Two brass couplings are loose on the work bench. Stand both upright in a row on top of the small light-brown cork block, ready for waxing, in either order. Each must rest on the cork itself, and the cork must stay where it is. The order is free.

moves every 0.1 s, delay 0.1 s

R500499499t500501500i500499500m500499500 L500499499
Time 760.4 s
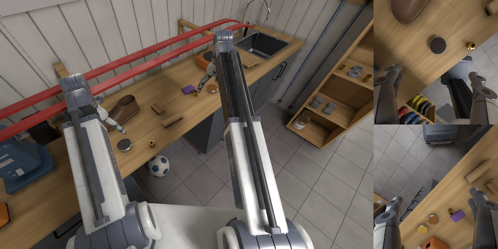C552 R535631410500600501400500505126t500425646i512574647m488574647e537577385 L414642353500600500600500495126t500575645i512426647m488426647e424588330

R493503494500504502500t500509500i500491500m500491500
R481511487499510505500t500512500i500488500m500488500
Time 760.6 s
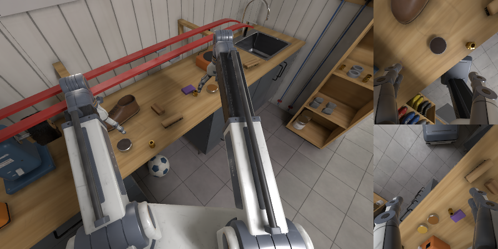C552 R534632409499600501400499507126t500428646i512571647m488571647e536578385 L414642353501600500600499495126t500575645i512426647m488426647e424588331

R471517481498515507500t500511500i500489500m500489500
R466520478497517508500t500508499i500490499m500490499
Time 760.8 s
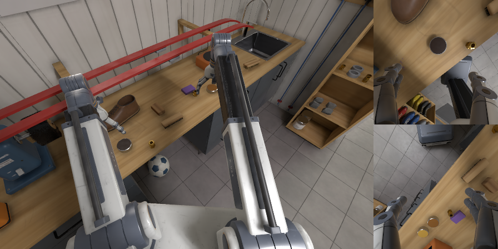C552 R528636406494600500402494517108t500436646i512562647m488562647e534581382 L414642353501600500600499495126t500575645i512426647m488426647e424588330

R465520477497518509500t500506500i500489500m500489500
R465521477496518509500t500506500i500489500m500489500
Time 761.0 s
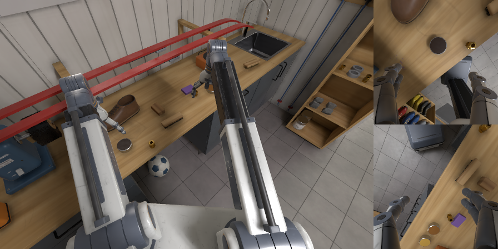C552 R521640401488599499405489529098t500441646i512556647m488556647e531585378 L414642353501600500600499495126t500575645i512426647m488426647e424588331

R465520478496518509500t500506500i500488500m500488500
R465521478495517509500t500507500i500489500m500489500
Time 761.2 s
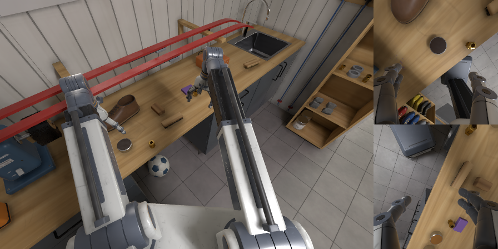C552 R513645397482598498410484541088t500444646i512549647m488549647e528590374 L414642353501600500600499495126t500575645i512426647m488426647e424588331

R465521477494517509500t500508500i500489500m500489500
R465521477494517509500t500509500i500490500m500490500
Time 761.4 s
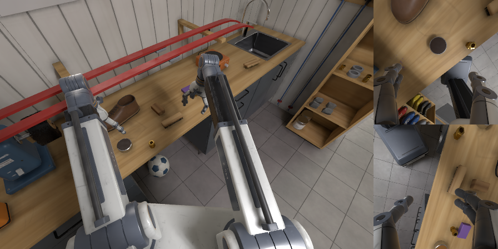C552 R506649392475597496417481553077t500448646i512542647m488542647e525594370 L414642353501600500600499495126t500575645i512426647m488426647e424588331

R465521477494517509500t500509500i500495500m500495500
R465521477493517509500t500509500i500496500m500496500
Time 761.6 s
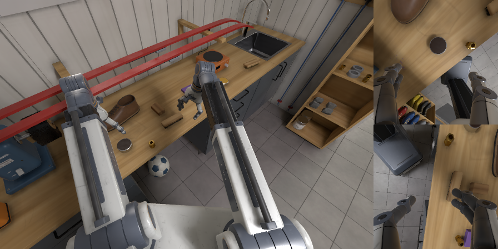C552 R498654388469595495425479563066t500454646i512537647m488537647e522599366 L414642353501600500600499495126t500575645i512426647m488426647e424588331

R465521478492517509500t500509500
R465521478491517508500t500501500i500496500m500496500
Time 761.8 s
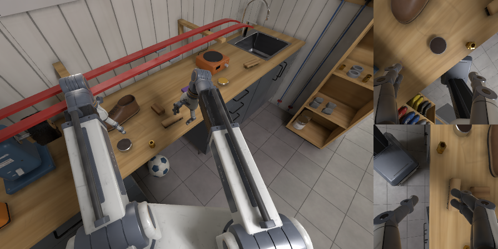C552 R491658383463593494435478573060t500459646i512536647m488536647e520604363 L414642353501600500600499495126t500575645i512426647m488426647e424588331

R465521478491516508500t500508499i500490499m500490499
R465520477491516508500t500503499i500498499m500498499
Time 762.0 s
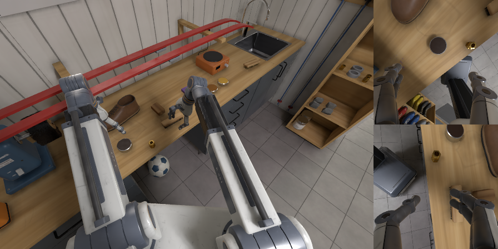C552 R483663379457590493445480581055t500461646i512533647m488533647e516609359 L414642353501600500600499495126t500575645i512426647m488426647e424588331

R465521477490516508500t500511498i500495499m500495499
R466521477490516508500t500500501i500505500m500505500
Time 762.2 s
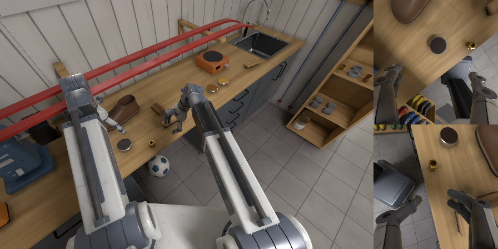C552 R476667374451587492456484588048t500465645i512531646m488531646e513614355 L414642353501600500600499495126t500575645i512426647m488426647e424588331

R466521478489515508500t500498501
R466521478489515508500t500496501
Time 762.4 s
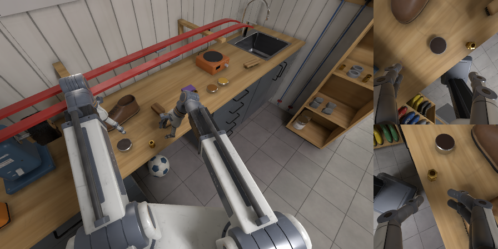C552 R469672370446584491467488594051t500466646i512533646m488533646e510620352 L414642353501600500600499495126t500575645i512426647m488426647e424588331

R468520479489514507500
R472517481491512506500
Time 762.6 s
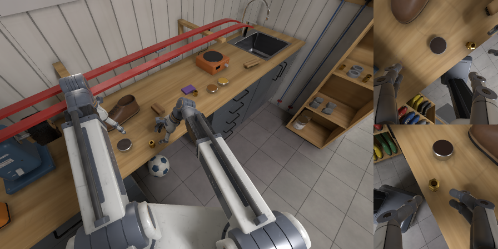C552 R462676366441580490477495597054t500464646i512535646m488535646e507625348 L414642353501600500600499495126t500575645i512426647m488426647e424588331

R481511487493508505500
R491505494
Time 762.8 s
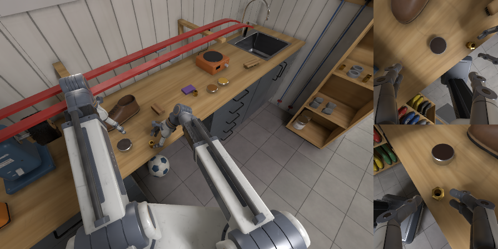C552 R457679363437577490483499599054t500464646i512535646m488535646e505628346 L414642353501600500600499495126t500575645i512426647m488426647e424588331

R498501498
hold
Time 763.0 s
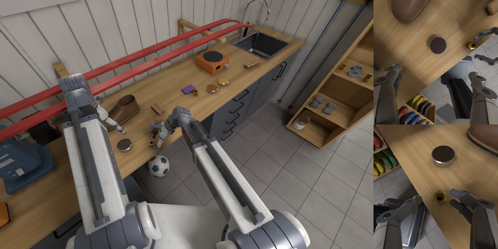C552 R456680362437577489484500599054t500464646i512535646m488535646e505629346 L414642353501600500600499495126t500575645i512426647m488426647e424588331

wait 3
R501498500
R501497499
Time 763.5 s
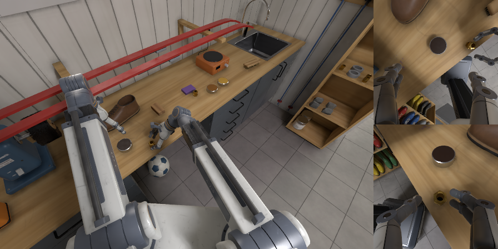C552 R456679362437577489484500599054t500464646i512535646m488535646e505629346 L414642353501600500600499495126t500575645i512426647m488426647e424588331

hold
R501498499
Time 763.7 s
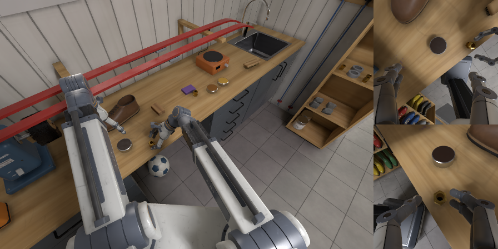C552 R457679362437577489484500599054t500464646i512535646m488535646e505629346 L414642353501600500600499495126t500575645i512426647m488426647e424588331

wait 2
R497504503500499500500t500505500i500495501m500495501
R494509506500498500500
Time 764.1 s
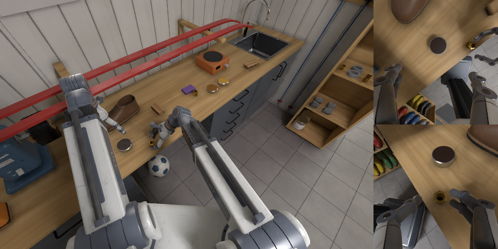C552 R457679362437577489484500599054t500464646i512535646m488535646e505629346 L414642353501600500600499495126t500575645i512426647m488426647e424588331

R494513506500498500500t500505500i500495500m500495500
R497513503t500506500i500494500m500494500
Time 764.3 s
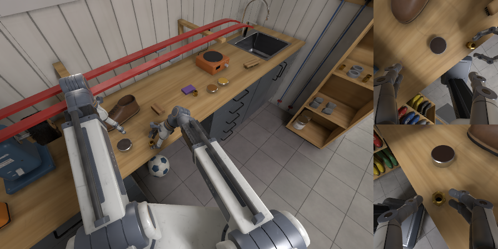C552 R455682364437577488482500598046t500468646i512531647m488531647e503632349 L414642353501600500600499495126t500575645i512426647m488426647e424588331

R499512500500499500500t500506500i500494500m500494500
R500509499t500506500i500495500m500495500
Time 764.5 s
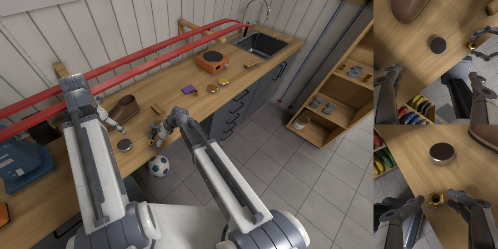C552 R455685364437577488481500598040t500471646i512528647m488528647e503634349 L414642353501600500600499495126t500575645i512426647m488426647e424588331

Rt500506500i500494500m500494500
R501501499t500506500i500494500m500494500
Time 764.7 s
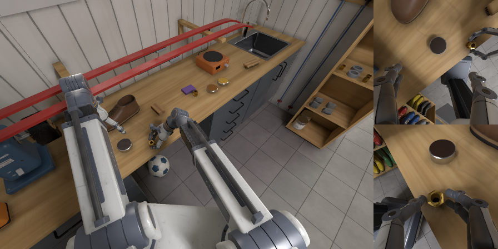C552 R454687364437577487481500598034t500475646i512525647m488525647e503635350 L414642353501600500600499495126t500575645i512426647m488426647e424588331

Rt500506500i500494500m500494500
Rt500501500i500494500m500494500
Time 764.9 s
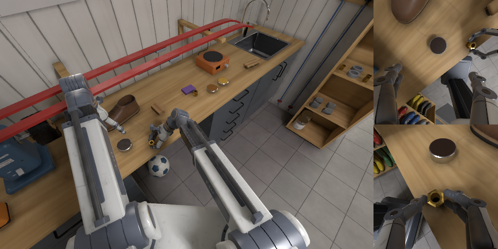C552 R454687364437577488481500598027t500478646i512522647m488522647e503635349 L414642353501600500600499495126t500575645i512426647m488426647e424588331

Rt500504499i500497499m500497499
Rt500508497i500495498m500495498
Rt500513495i500493497m500493497
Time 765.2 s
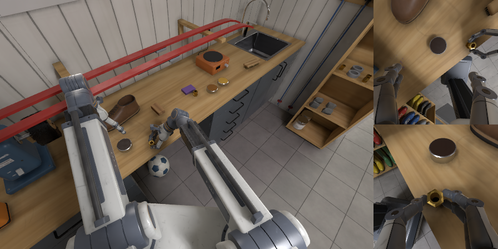C552 R454687364437577488481500598026t500478646i512521647m488521647e503635349 L414642353501600500600499495126t500575645i512426647m488426647e424588331

Ri500492497m500492497
R500496500t500512496i500491497m500491497
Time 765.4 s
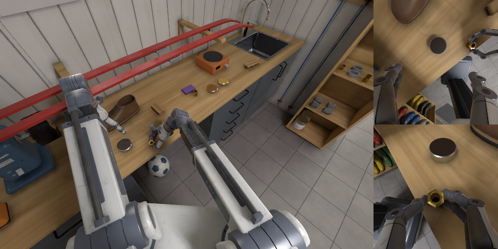C552 R454687364437577488481500598025t500479645i512521647m488521647e503635349 L414642353501600500600499495126t500575645i512426647m488426647e424588331

R500484504500501500500
R500472511500504500500
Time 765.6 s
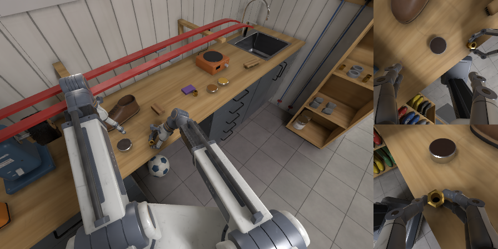C552 R454685365437577488481500598025t500479645i512521647m488521647e503633350 L414642353501600500600499495126t500575645i512426647m488426647e424588331

R500471526500510500500
R500479540500515500500
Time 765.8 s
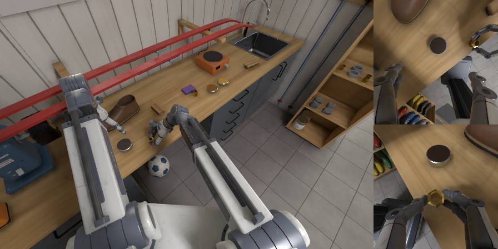C552 R454679369436577491487500599025t500479645i512521647m488521647e503629352 L414642353501600500600499495126t500575645i512426647m488426647e424588331

R500489549501519500500
R500495551501520500500
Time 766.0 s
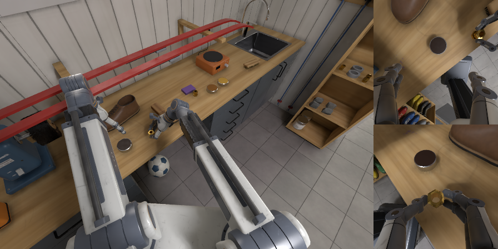C552 R454676380436577500500500600025t500479645i512521647m488521647e503627357 L414642353501600500600499495126t500575645i512426647m488426647e424588331

R499498551501520500500
R499498552500519500500
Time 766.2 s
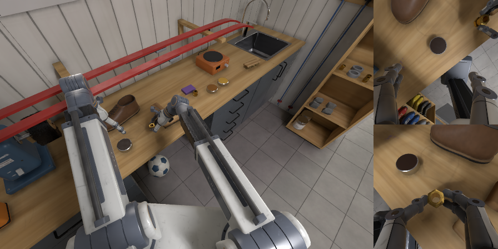C552 R454676390437577509514500599025t500479645i512521647m488521647e502627362 L414642353501600500600499495126t500575645i512426647m488426647e424588331

R499498551501519500500
R499498551501520500500
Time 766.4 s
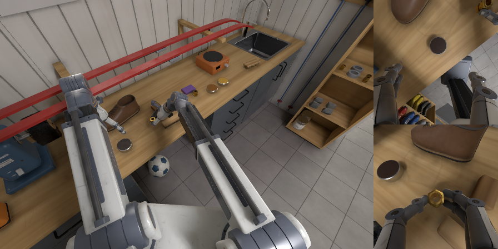C552 R453676402438577517526500596025t500479645i512521647m488521647e500627368 L414642353501600500600499495126t500575645i512426647m488426647e424588331

R499498551501520500500
R499499551501519500500
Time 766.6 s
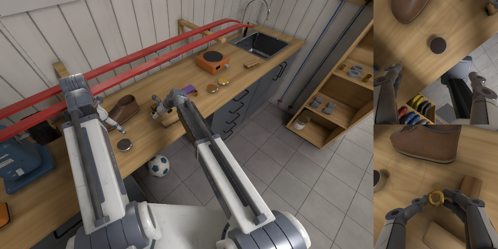C552 R453676412441577525540500592025t500479645i512521647m488521647e498627374 L414642353501600500600499495126t500575645i512426647m488426647e424588330

R499499548501518500500
R499500543501517500500
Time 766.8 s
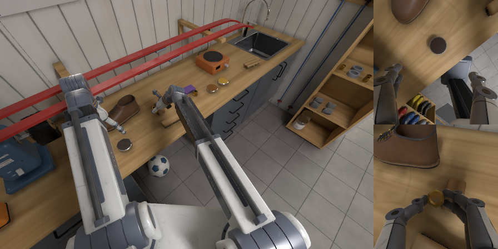C552 R453676423445577532551500586025t500479645i512521647m488521647e496627380 L414642353501600500600499495126t500575645i512426647m488426647e424588330

R500504534501515500500
R500508524501511500500
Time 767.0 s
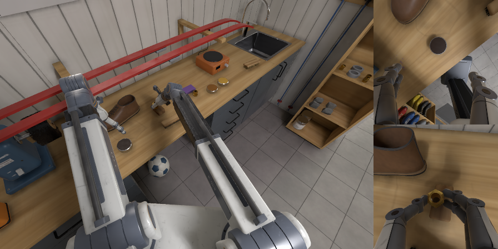C552 R453676431448577538560500580025t500479645i512521647m488521647e494628384 L414642353501600500600499495126t500575645i512426647m488426647e424588330

R500507512500507500500
R500503504
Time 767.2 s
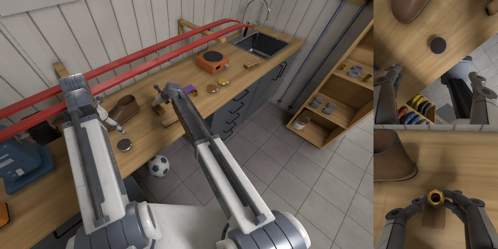C552 R453678434450577541564500577025t500479645i512521647m488521647e492629386 L414642353501600500600499495126t500575645i512426647m488426647e424588330

hold
hold
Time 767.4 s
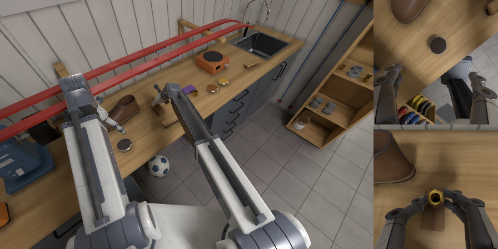C552 R453678434451577541565500576025t500479645i512521646m488521646e492630386 L414642353501600500600499495126t500575645i512426647m488426647e424588331

R499505498
R497510497
R497514496
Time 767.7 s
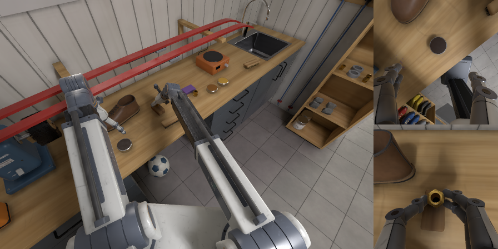C552 R452679434451576542565500576024t500479645i512521646m488521646e492631386 L414642353501600500600499495126t500575645i512426647m488426647e424588331

R497513497
R498512497
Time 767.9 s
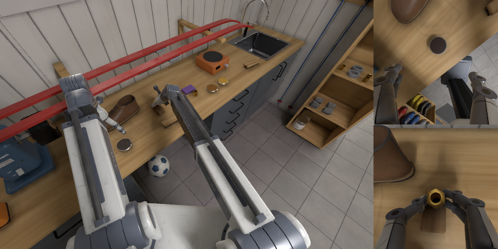C552 R452681434451576542565500576024t500480645i512520646m488521646e491632385 L414642353501600500600499495126t500575645i512426647m488426647e424588331

R498514497
hold
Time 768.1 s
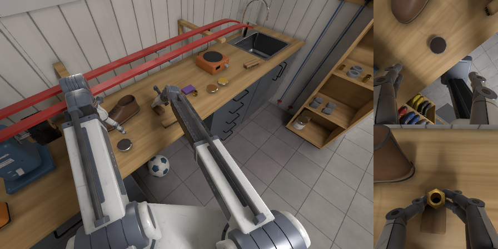C552 R452681435451576543565499576023t500480645i512520646m488521645e491632386 L414642353500600500600500495126t500575645i512426647m488426647e424588331

hold
R500507498
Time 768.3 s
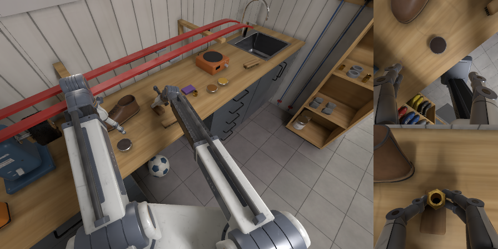C552 R452681435451576543565498576023t500480645i512519646m488521644e491632386 L414642353500600500600500495126t500575645i512426647m488426647e424588331

R500502498498500500500
R500501499
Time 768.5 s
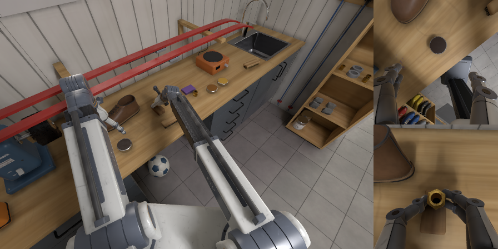C552 R452681435451576543565499576023t500480645i512519646m488521645e491632386 L414642353501600500600499495126t500575645i512426647m488426647e424588331

L501498500
hold
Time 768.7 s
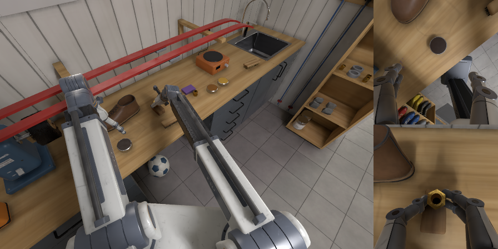C552 R452681434452576543565499576023t500480645i512519646m488521645e491631385 L414642353501600500600499495126t500575645i512426647m488426647e424588331

hold
Rt500508498i500495499m500493499
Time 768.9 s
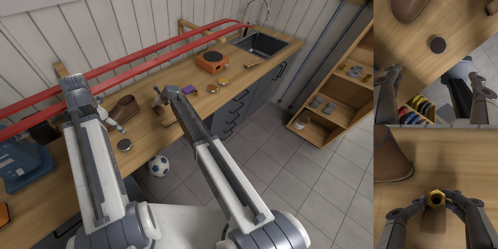C552 R452681434452576543565499576023t500480645i512519646m488521645e491631385 L414642353501600500600499495126t500575645i512426647m488426647e424588331

Rt500503500i500498500m500498500
Rt500499500i500501500m500501500
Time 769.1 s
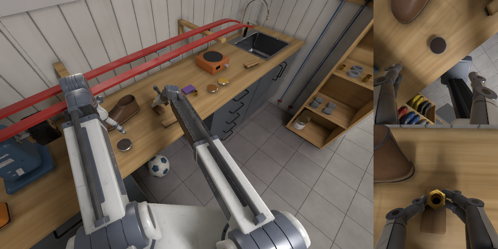C552 R452681434452576543565499576024t500480646i512519647m488521645e491632385 L414642353501600500600499495126t500575645i512426647m488426647e424588331

Rt500498499i500502499m500502500
Rt500497499i500504499m500504500
